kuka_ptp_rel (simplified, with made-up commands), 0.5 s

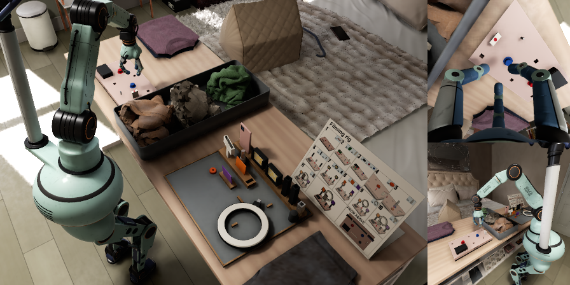R joints -26 27 96 -4 50 -58, 447 231 952, -2 1 -100, 7 100 1, 39, tips 0 -28 146, 24 14 146, -24 14 146. Torso joints 266. Base. Camera -498 -999 2098, 53 42 -74, 62 -78 -1

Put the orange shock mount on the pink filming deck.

PTP_REL {A1 11.52, A2 -10.61, A3 9.62, A4 1.38, A5 0.38, A6 -6.43}
GRIP(39.2)
